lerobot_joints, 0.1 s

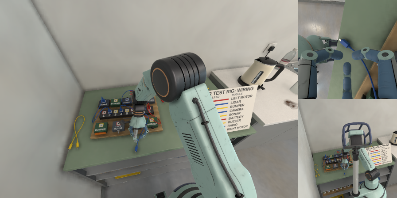R joints -19 39 102 20 61 25, 342 212 908, -51 17 -85, 80 -28 -53, 22, tips 0 -19 133, 17 9 132, -17 9 133. Torso joints 302. Base. Camera 49 196 1554, 67 -12 -73, -18 -98 0
{"j1.pos": -19.3, "j2.pos": 39.3, "j3.pos": 101.5, "j4.pos": 19.5, "j5.pos": 61.3, "j6.pos": 25.0, "grip.pos": 16, "thumb_x.pos": 0.0, "thumb_y.pos": -19.0, "thumb_z.pos": 132.7, "index_x.pos": 16.6, "index_y.pos": 9.3, "index_z.pos": 132.4, "middle_x.pos": -16.7, "middle_y.pos": 9.2, "middle_z.pos": 132.6, "t1.pos": 301.7, "forward.pos": 0.0, "left.pos": 0.0, "turn_left.pos": 0.0}

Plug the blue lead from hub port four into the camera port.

{"j1.pos": -19.5, "j2.pos": 39.8, "j3.pos": 102.2, "j4.pos": 19.9, "j5.pos": 60.2, "j6.pos": 24.6, "grip.pos": 15, "thumb_x.pos": 0.0, "thumb_y.pos": -18.9, "thumb_z.pos": 132.7, "index_x.pos": 16.0, "index_y.pos": 9.6, "index_z.pos": 132.3, "middle_x.pos": -16.8, "middle_y.pos": 9.2, "middle_z.pos": 132.5, "t1.pos": 301.7, "forward.pos": 0.0, "left.pos": -0.1, "turn_left.pos": 0.0}
